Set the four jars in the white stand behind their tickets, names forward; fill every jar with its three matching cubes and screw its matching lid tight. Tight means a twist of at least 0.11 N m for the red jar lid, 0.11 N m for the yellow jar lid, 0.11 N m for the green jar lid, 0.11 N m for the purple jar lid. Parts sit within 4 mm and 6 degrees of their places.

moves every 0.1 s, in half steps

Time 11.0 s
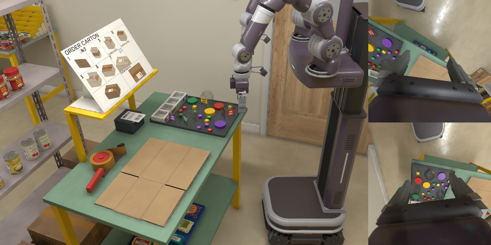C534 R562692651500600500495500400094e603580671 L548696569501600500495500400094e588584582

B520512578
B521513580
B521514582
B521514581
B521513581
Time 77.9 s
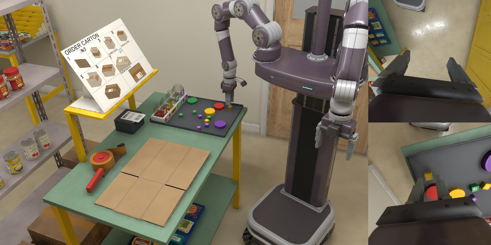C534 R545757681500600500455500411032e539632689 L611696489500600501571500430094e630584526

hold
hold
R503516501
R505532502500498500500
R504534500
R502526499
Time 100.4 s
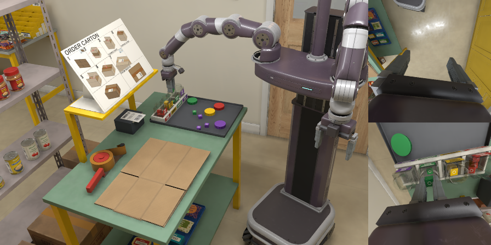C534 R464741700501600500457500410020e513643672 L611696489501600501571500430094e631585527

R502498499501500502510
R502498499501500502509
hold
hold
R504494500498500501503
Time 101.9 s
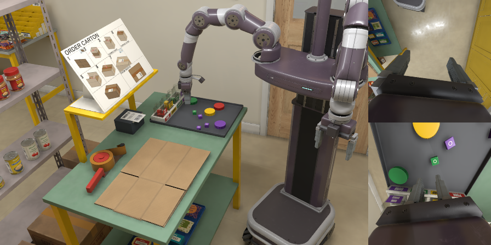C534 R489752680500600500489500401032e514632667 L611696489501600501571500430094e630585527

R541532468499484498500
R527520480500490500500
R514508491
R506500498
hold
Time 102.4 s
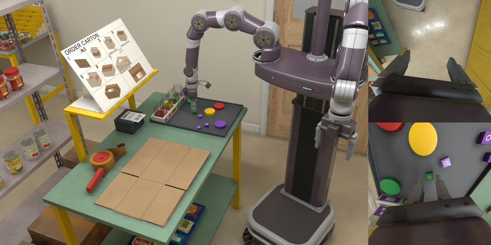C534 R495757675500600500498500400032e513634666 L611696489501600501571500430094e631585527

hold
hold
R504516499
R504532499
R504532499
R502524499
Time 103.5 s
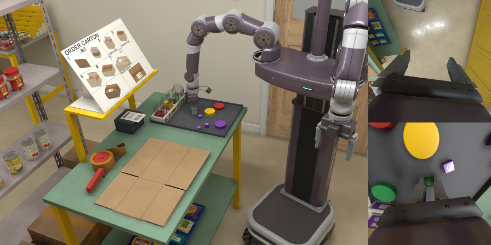C534 R495765675500600500498500400020e512641666 L611696489501600501571500430094e631585527

hold
hold
R502494499
R502478499
R500458504500502500500
R487442517500508500500
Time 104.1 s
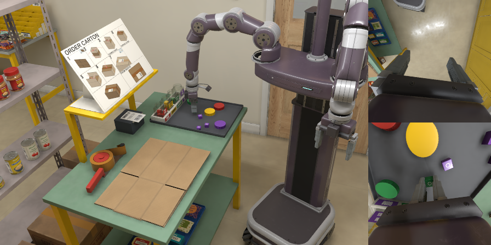C534 R494760675500600500498500400020e513637666 L611696489501600501571500430094e631585527

R473434531500514500500
R463430544499518498500
R453432551500522500500
R444440555500526500500
R437448555500526500500
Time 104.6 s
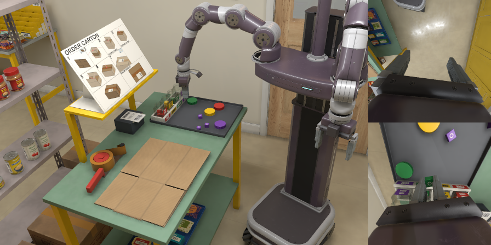C534 R483743687500600500479500402020e515627669 L611696489501600501571500430094e631585527

R432462553500526500500
R431478549502526499500
R439492542503522501500
R453504530501516502500
R474516516501510502500
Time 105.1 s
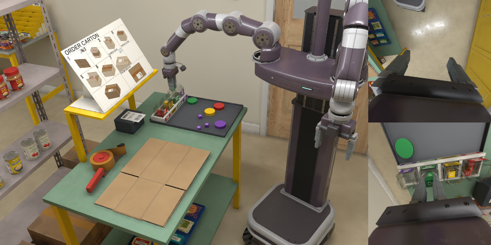C534 R467737699501600500460500408020e513638672 L611696489501600501571500430094e631585527

R491522505
R500514500
hold
hold
R503498501
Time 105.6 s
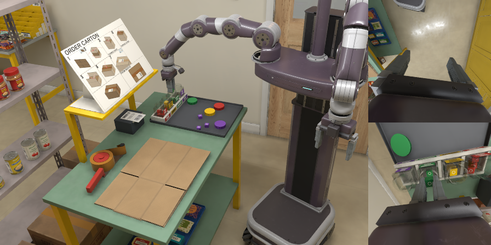C534 R464741700500600500457500410020e512643672 L611696489501600501571500430094e631585527

hold
hold
hold
R502496499501500502510
R502496499500500500509
R504498499500500500500
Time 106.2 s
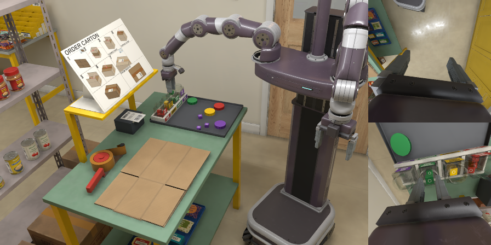C534 R464741700500600500457500410029e512643672 L611696489501600501571500430094e631585527

hold
R506490498500500500503
R508478493
R520478478
R532488460500502500500
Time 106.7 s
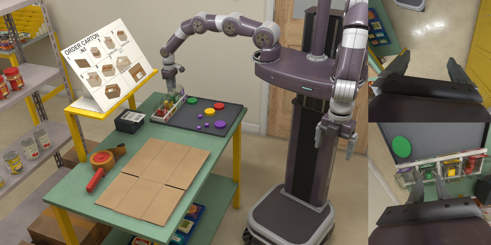C534 R465739699500600500457500410032e513637671 L611696489501600501571500430094e631585527

R546500445
R556512432
R562518426
R563524423
R563526423
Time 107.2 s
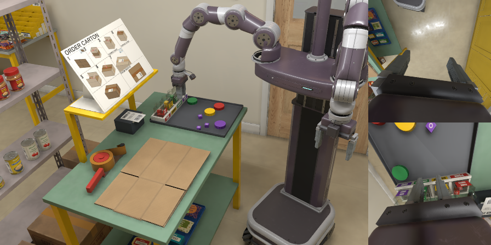C534 R479742682500600501456500410032e513626664 L611696489501600501571500430094e631585527

R564526425
R564526425498498501500
R563528423498496501500
R561528424500492500500
R562526426499488498500
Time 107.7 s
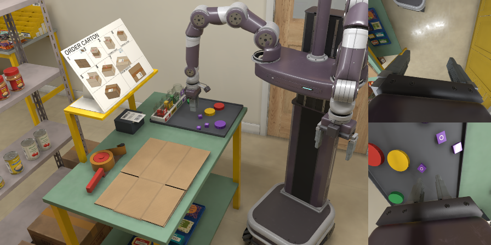C534 R497751658500600501459500409032e512626653 L611696489501600501571500430094e631585527

R559524429497486499500e480516456 Le501500502
R556524437498484501500e478518457 Le501500502
R546520451500486500500
R532512465500490500500
R518504480
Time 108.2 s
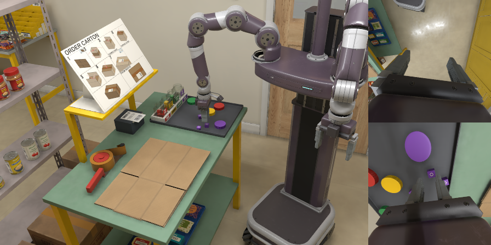C534 R509757642500600501471501404032e508631642 L611696488501600501571500430094e631585527

R508502493498498501500
hold
R501498502
hold
hold
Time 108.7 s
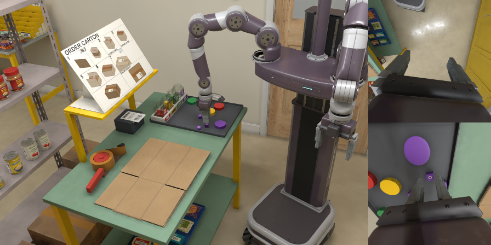C534 R510757641500600500472500404032e508631641 L611696488501600501571500430094e631585527

hold
hold
R500516500500496500500
R499532498500494500500
R502534499500496500500
R503526501500498500500
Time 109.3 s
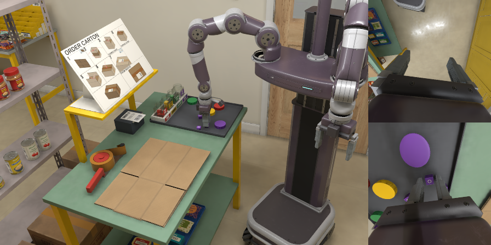C534 R510763641500600500475500403032e507637641 L611696488501600501571500430094e631585527

R503512501
hold
hold
R502498499500500500468
hold
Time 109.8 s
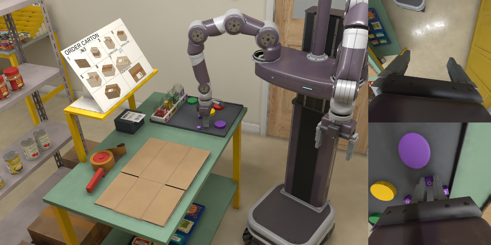C534 R510765641500600500475500403020e507638641 L611696488501600501571500430094e631585527

hold
hold
R501486502
R500466504
R494454517500506500500
R482458539500512500500
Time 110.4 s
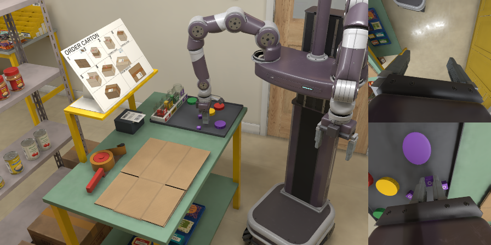C534 R509759643500600500473500404020e508632643 L611696488501600501571500430094e631585527

R472464562500518500500
R461468580500522500500
R454468589500522500500
R452470590500522500500
R452470590500518500500
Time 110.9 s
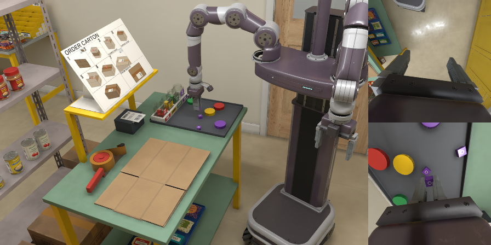C534 R499751662500600500457500410020e512625659 L611696489501600501571500430094e631586527

R455470591500510500500
R456468593503504501500
R456468593
R456470593502498499500
R455470591500496500500
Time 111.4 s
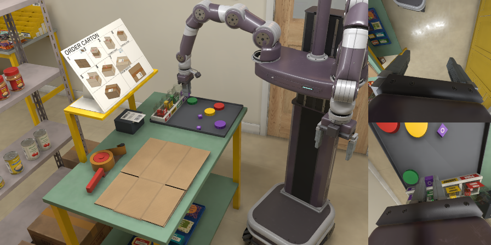C534 R485742690501600500452500412020e516625672 L611696489500600501571500430094e631586527

R453472592501496502500
R453478592501494502500
R460488583503494501500
R467498567503494501500
R477510547
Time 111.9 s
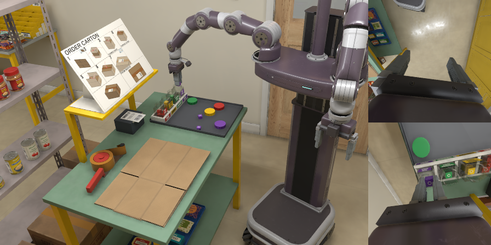C534 R474737713501600499456500410020e518638680 L611696489501600501571500430094e631586527

R489522523
R496522508
hold
hold
hold
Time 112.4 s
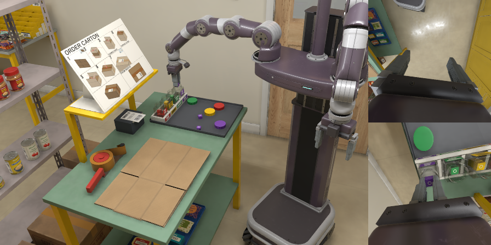C534 R472741717500600500457500410020e518646681 L611696489501600501571500430094e631586527

hold
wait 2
R502498499500500500510
R502498499500500500509
hold
hold
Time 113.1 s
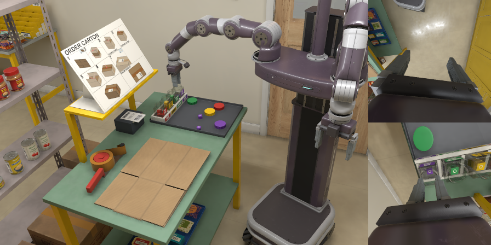C534 R472741717500600500457500410029e518646681 L611696489501600501571500430094e631586527

R504496499500498500503
R506486493
R510476486500496500500
R520482467500490500500
R532496448500484500500
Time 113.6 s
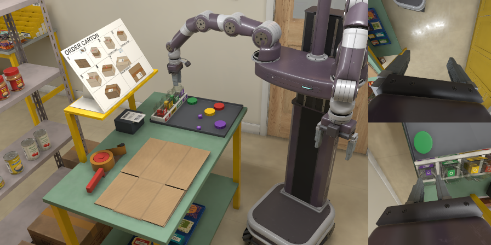C534 R474738713500600500461500408032e518638680 L611696489501600501571500430094e631586527

R541510432500478500500
R546520423498474501500
R547528421498472501500
R547532419499472498500
R549532418499472498500
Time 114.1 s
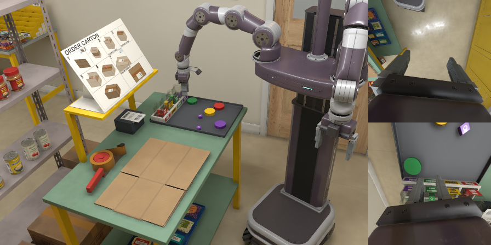C534 R485745692500600501484500401032e516629673 L611696489501600501571500430094e631586527

R549532418498474501500
R551532417498474501500
R549530420500474500500
R543528426500476500500
R537524437497478499500
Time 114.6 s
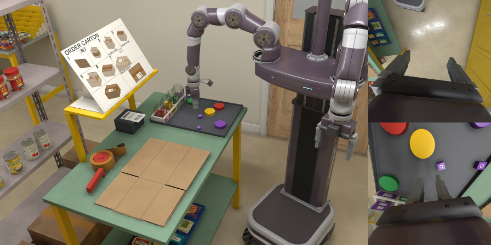C534 R498754670500600501509501400032e513630663 L611696489501600501571500430094e631585527

R528516455497484499500
R519510472500490500500
R512504485
hold
hold
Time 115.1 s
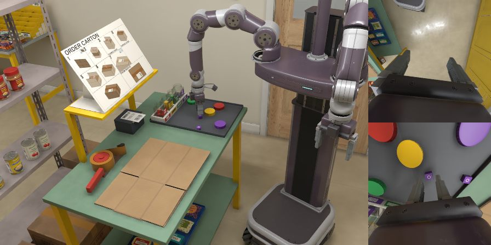C534 R502757663500600500517500402032e511632659 L611696488501600501571500430094e631585527

hold
hold
R503516501500496500500
R503532503500490500500
R505534502
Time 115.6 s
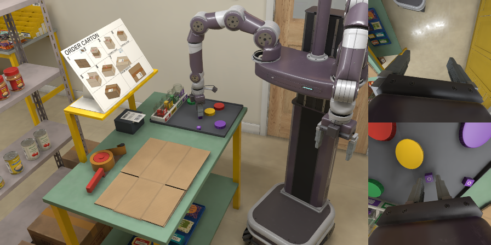C534 R502760663500600500520500402032e511635659 L611696488501600501571500430094e631586527

R503526501
R503512501
R502502499
R502498499
R502498499500500500468
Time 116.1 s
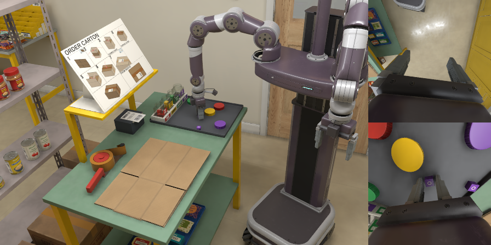C534 R502765663500600500522500402032e511639659 L611696489501600501571500430094e631585527

hold
R503498501
hold
R503494501
R501474502
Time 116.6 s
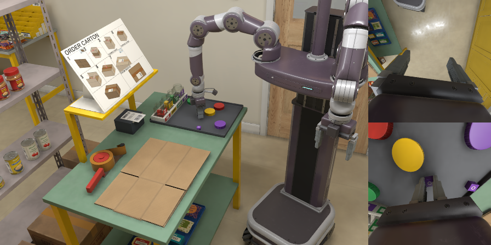C534 R502764663501600500522500402020e511639659 L611696489501600501571500430094e631585527

R496454508501502502500
R487448528500508500500
R474448552499514498500
R462450570500520500500
R454452583500528500500
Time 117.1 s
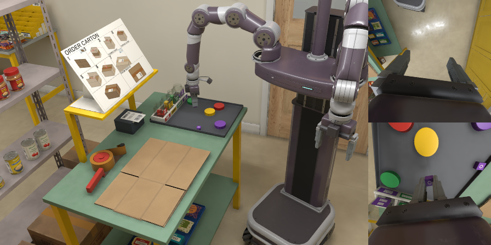C534 R495750676500600500509500400020e514628665 L611696488501600501571500430094e631586527

R453452586500532500500
R453452586500534500500
R453456588502534499500
R452462588502534499500
R450470591503534501500
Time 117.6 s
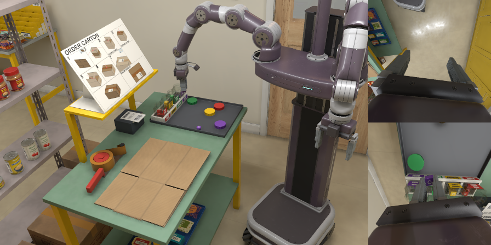C534 R481739700501600499476499403020e517627675 L611696489500600501571500430094e631585527

R452480588503534501500
R458492577501528502500
R468504559501520502500
R481516535503512501500
R493524515
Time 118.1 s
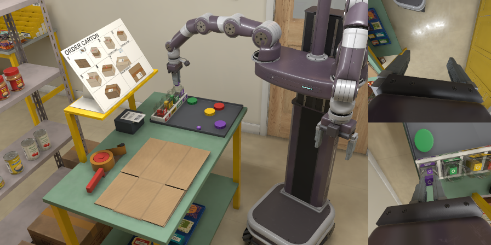C534 R472739717501600499457500410020e518643681 L611696489501600501571500430094e631586527

R499518503
R502504499501500502500
hold
hold
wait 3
R501498497
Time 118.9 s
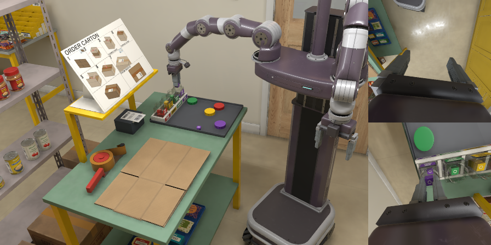C534 R472741717500600500457500410020e518646681 L611696489501600501571500430094e631586527

hold
hold
R502498499
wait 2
R501498502
R499498503500500500510
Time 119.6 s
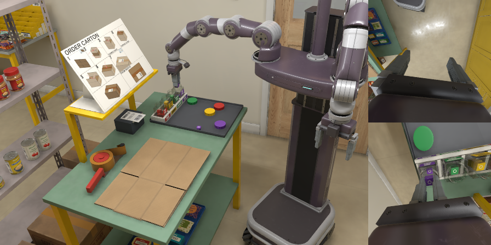C534 R472741717500600500457500410022e518646681 L611696489501600501571500430094e631586527

R501498502500500500509
R504496499500502500500
R505484492500506500500
R509476479500512500503
R516482458500526500500
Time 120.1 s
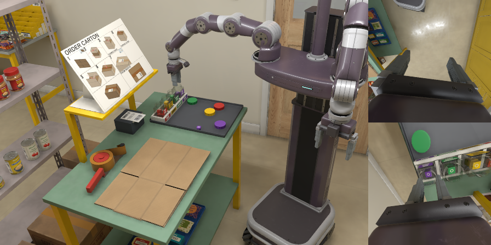C534 R473738714500600500450500413032e518642681 L611696489501600501571500430094e631586527

R526496433500540500500
R534506413500550500500
R539514403500558500500
R540522400500560500500
R538526401499558498500
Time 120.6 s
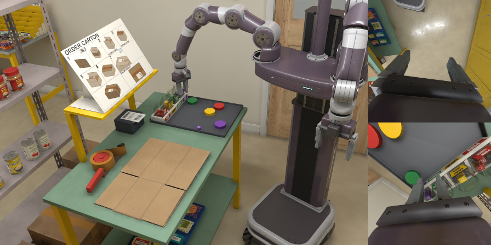C534 R481742692499600501417500444032e515628671 L611696489501600501571500430094e631586527

R538526401497556499500
R540526400498558501500
R540526400500558500500
R540526400500556500500
R538528401500554500500
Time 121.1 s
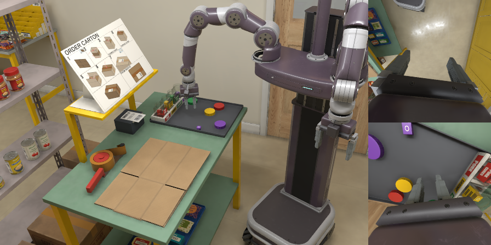C534 R491751661500600501400500501032e511627656 L611696489501600501571500430094e631585527

R539528403498548501500
R536524408498530501500
R531520422
R523516442
R516512462500496500500
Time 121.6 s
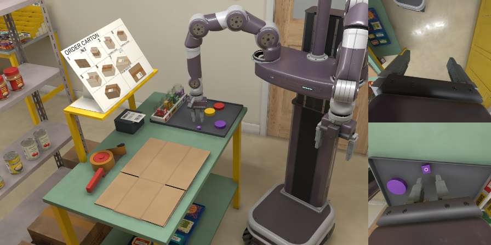C534 R499757640500600500402499519032e508631640 L611696488501600501571500430094e631585527

R506504481500494500500
Re482500496
Re479498501
Re484500502
Re484500502
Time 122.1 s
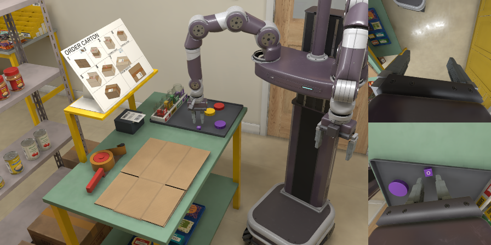C534 R499757638500600500401500517032e508631637 L611696489501600501571500430094e631585528

Re484500502
Re484500502
Re484500502
Re484500502
Re484500502
R504500500
Re484500502
R503498501
Re486498503
Re486500503 Le501500502
